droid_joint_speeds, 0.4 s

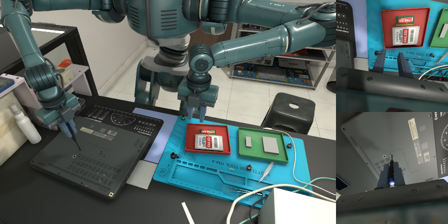R joints 103 27 -123 88 -75 65 156, 501 -147 127, -2 0 -100, -97 22 2, 10. L joints 99 61 -112 132 -95 78 -112, 328 225 150, -1 0 -100, 4 100 0, 28. Torso joints 412. Base. Camera 824 327 625, -69 -28 -67, -35 94 -3

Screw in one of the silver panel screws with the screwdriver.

[-0.02, 0.05, 0.10, 0.03, -0.07, 0.08, -0.91, 1.00, 0.00, 0.00, 0.00, 0.00, 0.00, 0.00, 0.00, 0.75, 0.001, 0.000, 0.000, 0.000]
